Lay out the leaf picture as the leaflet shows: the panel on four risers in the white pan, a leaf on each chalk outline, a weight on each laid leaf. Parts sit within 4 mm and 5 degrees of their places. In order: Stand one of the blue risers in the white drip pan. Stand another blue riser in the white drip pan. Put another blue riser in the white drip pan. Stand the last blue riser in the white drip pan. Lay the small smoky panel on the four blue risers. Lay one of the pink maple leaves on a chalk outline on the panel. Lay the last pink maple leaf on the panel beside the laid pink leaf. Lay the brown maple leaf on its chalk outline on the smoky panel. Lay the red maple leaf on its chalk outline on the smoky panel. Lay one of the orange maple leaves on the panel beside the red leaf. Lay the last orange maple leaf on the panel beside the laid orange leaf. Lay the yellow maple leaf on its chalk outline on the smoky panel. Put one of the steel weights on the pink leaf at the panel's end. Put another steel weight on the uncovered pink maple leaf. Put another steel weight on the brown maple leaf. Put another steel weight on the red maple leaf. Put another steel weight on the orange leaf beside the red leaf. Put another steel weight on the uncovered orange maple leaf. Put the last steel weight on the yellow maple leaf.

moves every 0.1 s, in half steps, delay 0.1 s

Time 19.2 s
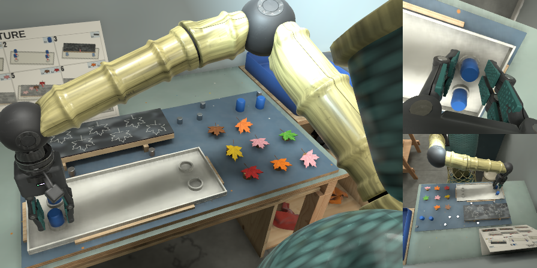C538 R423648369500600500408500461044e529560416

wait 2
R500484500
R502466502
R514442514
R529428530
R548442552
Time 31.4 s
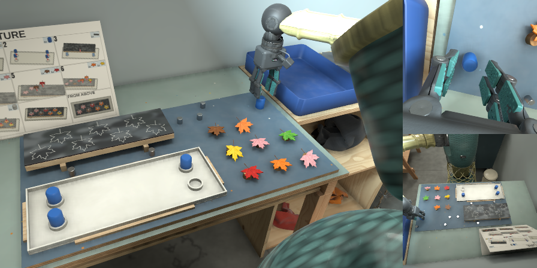C538 R553641493500600500408500462047e651580424

R500506498
R500516498e501514504
R500526500
R500530500
R498524498
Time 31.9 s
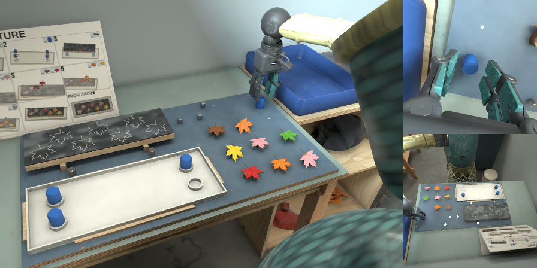C538 R553646493500600500408500462047e652582424

R498514498
R498506498
hold
hold
R500498500500500500473
hold
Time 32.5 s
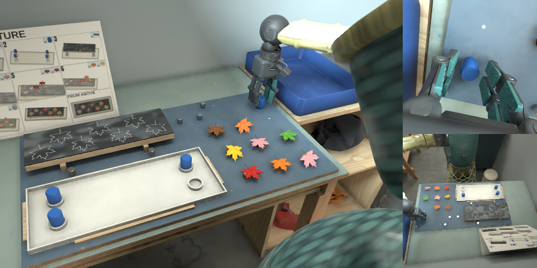C538 R553649493500600500408500462047e652583424

hold
hold
hold
hold
hold
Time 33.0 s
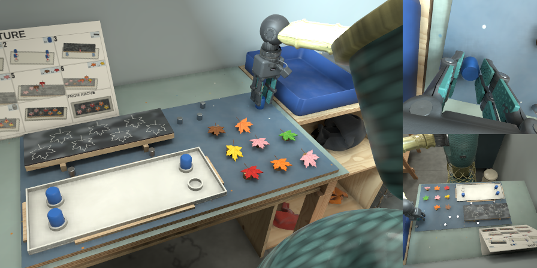C538 R553649493500600500408500462027e652583424

hold
hold
R500500498500500500492
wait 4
R498486498
R495468495500498498500
R487448480500494500500
R476438461500488500500
